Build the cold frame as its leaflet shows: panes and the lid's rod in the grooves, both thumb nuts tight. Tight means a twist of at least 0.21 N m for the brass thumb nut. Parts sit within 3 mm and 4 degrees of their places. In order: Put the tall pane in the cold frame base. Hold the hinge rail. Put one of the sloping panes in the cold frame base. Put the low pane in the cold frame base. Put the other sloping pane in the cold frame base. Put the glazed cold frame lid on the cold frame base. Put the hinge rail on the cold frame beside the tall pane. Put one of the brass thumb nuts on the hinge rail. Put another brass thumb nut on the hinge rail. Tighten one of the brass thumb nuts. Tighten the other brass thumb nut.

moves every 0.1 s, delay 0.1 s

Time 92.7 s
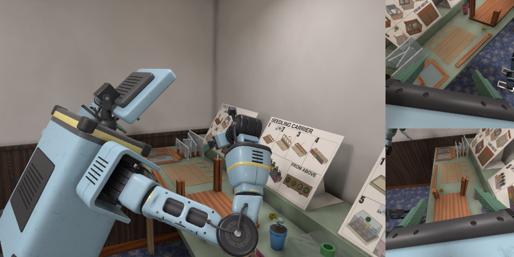C513 R525575492470551581590487542110e528603396 L416582616578562488454543422110e330603592

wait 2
L501500502
L503500504501499499500
L506501506502498498500
L508501509503497498500
L509501512504496498500e505502502
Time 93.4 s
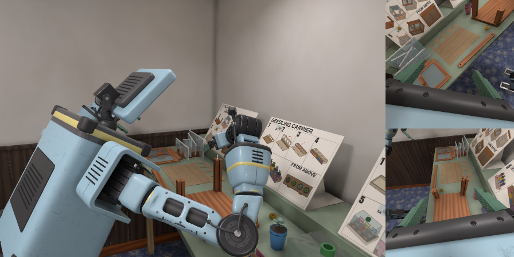C513 R525575492470551581590487542110e528603396 L418582618579561491456545422110e330603592

L511501515505495497500e506503502
L513502517506495497500e505502502
L515501519507495496500e504501502
L516501521508494496500e506502503
L517500524509493496500e507502503
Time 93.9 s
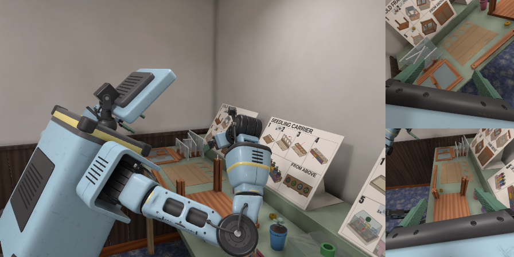C513 R525575492470551581590487542110e528603396 L425583628582557505466556424110e332604593

L518500525511493495500e508502503
L519499526513493495500e507502503
L520498527514493495500
L520495528516494495500
L520494527518494495500e511501504
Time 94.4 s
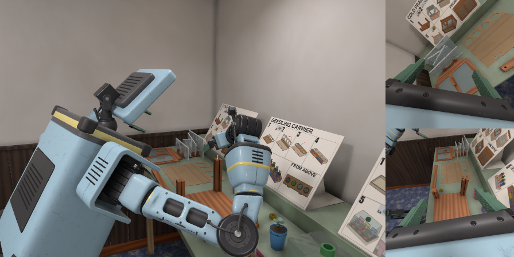C513 R525575492470551581590487542110e529604396 L435583642584547528480574436110e336604595

L521492526520494496500e510500504
L522490524522495496500e510499504
L522488520523497496500e510499504
L523485517525498496500e510499504
L525483512528498496500e510499504
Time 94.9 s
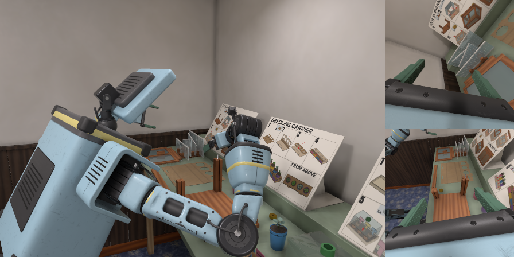C513 R525575492470551581590487542110e528603396 L446577656583526550488595470110e342604598

L526481506529500497500e510497504
L526480500531501498500e510496504
L525480495532502499500e510496504
L522482491533503499500e506495503
L516485489532504500500e502494502
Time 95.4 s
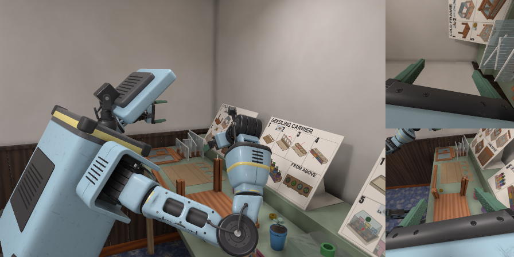C513 R525575492470551581590487542110e528603396 L460567657584494555490596527110e348602601

L510491488530505501500e498494501
L506498486529506503500e495494500
L504504483529507505500e492494499
L503512481527509507500
L503522479526511510500
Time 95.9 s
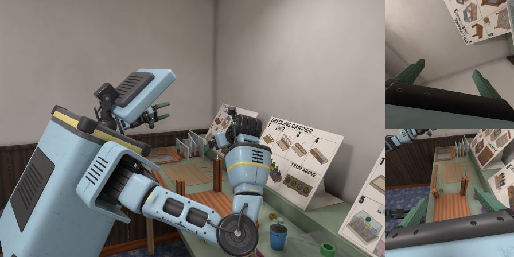C513 R525575492470551581590487542110e528603396 L465565650590474535489565575110e347599601

L501531477525512513500e490494498
L499539477524513516500e491494498
L497549477523514519500e493493499
L496552476522516520500e496493500
L498552474522518521500
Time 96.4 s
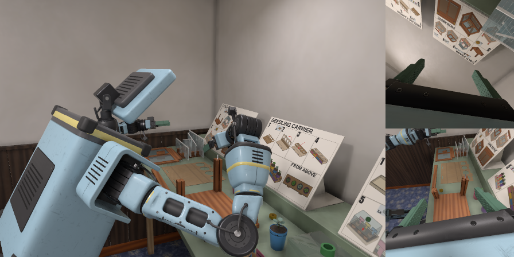C513 R525575492470551581590487542110e528603396 L466585637600495503498523597110e342595600

L503542472521520520500
L509527473518519516500e517493506
L513515475516517512500e521490507
L512508478515515510500e523490507
L509507481515515511500e522488506
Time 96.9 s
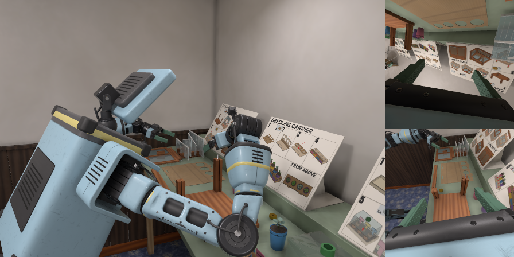C513 R525575492470551581590487542110e529603396 L470602623592530475529492595110e349592603

L506507485516514512500e520484505
L504507489516513512500e520484504
L501508493517512513500e519483503
L497510497518511514500e517482502
L491512503518509516500e514480501
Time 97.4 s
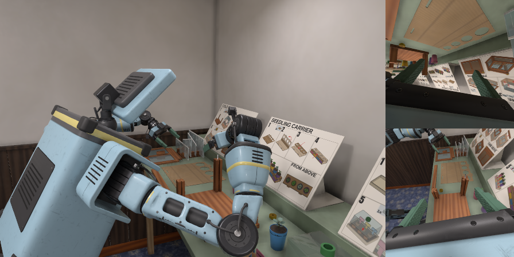C513 R525575492470551581590487542110e528603396 L473606616573560467555476580110e360584606

L486514509519509519500e515478501
L481514515520508520500e514480500
L477512520520506521500e511480498
L473507524520504522500e511479498
L470504527519502523500e509481497
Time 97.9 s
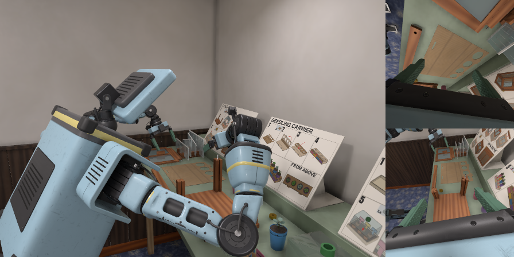C513 R525575492470551581590487542110e529603396 L463613623540590486575476561110e367573606

L469499529518500521500e508481497
L468496530517499520500
L469492528516498519500
L470490525515497518500
L472488522513497516500e503488497
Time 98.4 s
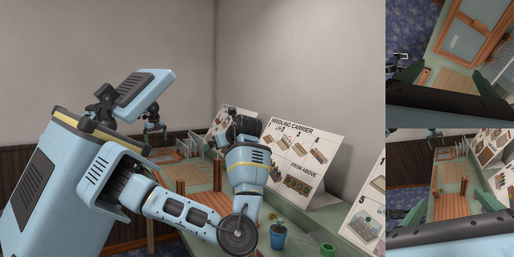C513 R525575492470551581590487542110e529603396 L445611638502599516582489557110e370564605

L475488519511497514500e503488497
L479488516509497512500
L482489513508497510500
L485490510507497508500
L488492508505497506500
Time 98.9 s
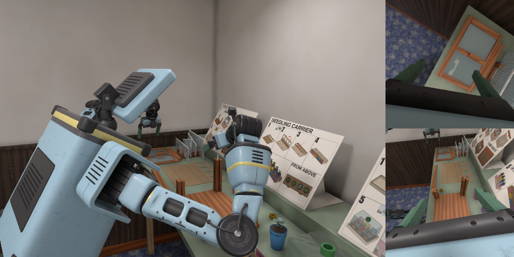C513 R525575492470551581590487542110e528603396 L432604647478592532580498561110e372559604

L492495505503498504500
L496497503502499502500
L499499501501500501500
hold
hold
R500498500 L500498500
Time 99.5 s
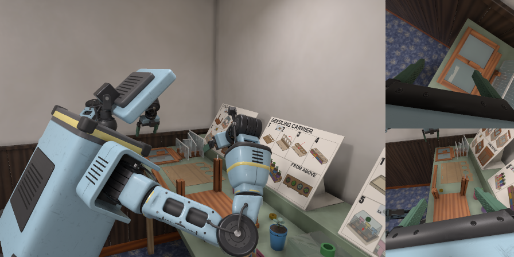C513 R525575492470551581590487542110e528603396 L429602649472589535578500562110e372558603

R500491500e499491499 L500491500e500502502
R499483499e498482498 L500481500501500500500e500502503
R499476499501500499500e498476498 L499475500e500497502
R499473500e500475501 L499472500e502494501
R500473500e500475502 L500473500500500499500e502492500
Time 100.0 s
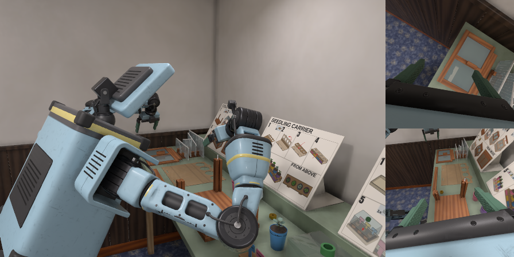C513 R525568492470550581590486542110e528597396 L429594649472589536578499562110e372558604

R500478500e498477500 L500478500e502490499
R500481500e497478498 L500481501e503490499
R501484500e496480498 L501484500500500501500e504492499
R501490501499500501500e495483496 L501491500e504495499
R501499501 L501500500e504502500
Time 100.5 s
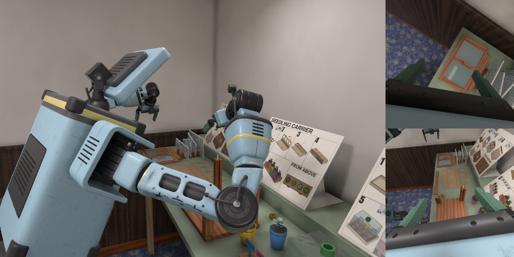C513 R525556492470550581590486542110e527584396 L429582649472589536578499562110e373553604

hold
hold
L499497500500500500500
L499499500
B501501499
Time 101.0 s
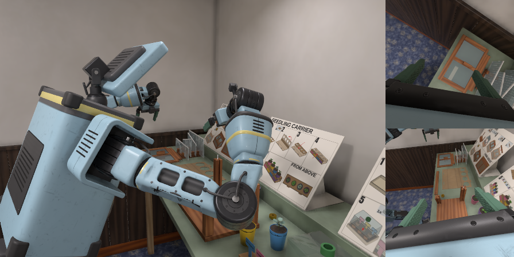C513 R525556492470551581590487542110e526582395 L429582649472589535578500562110e374553604

B505505493
B513512483
B522519472
B528524463
B533528457
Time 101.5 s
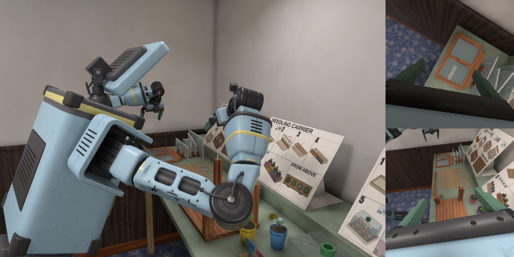C513 R527555492474551582592487537110e524582396 L439582653473589537581500559110e382553612

B536531454
B537531453
B535529454
B532527458
B526523465
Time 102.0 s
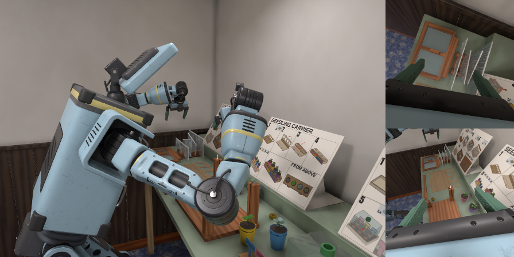C513 R536555495488551585597487521110e516582400 L477583669480589541590500544110e413553637

B520517474
B512510485
hold
hold
hold
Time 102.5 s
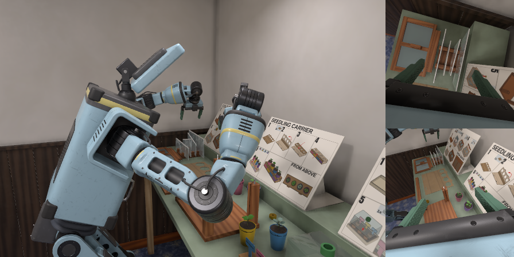C513 R540556496495551586598487513110e512582402 L496583674483589542593501536110e430553647

hold
hold
hold
R500500500
hold
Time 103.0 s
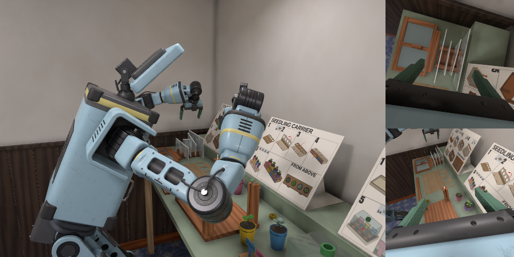C513 R540555495495551586598487513110e512582402 L495582673483589542593500536110e429553647

hold
R496504505499500500460 L503503506500500500460
R489509512498499500460 L507506514500500500460e506493497
R481515521497499500460 L512512524500500500460
R475520529495498500461 L516517531500500499460
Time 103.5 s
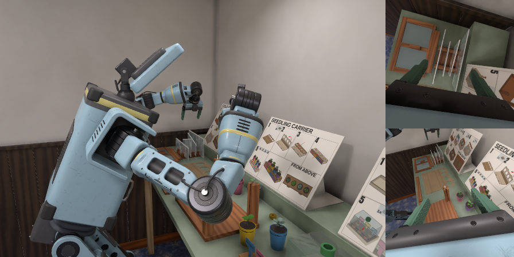C513 R538557497495552585598487514087e512582403 L497584676483589542593501536089e431552646

R470524534494498501500 L516527531500501500460
R468525536494498501500 L514532526500501500460
R467526535494497500500 L509536518501500500474
R467526535494497500500 L506535511
R467526536494498501500 L503528505
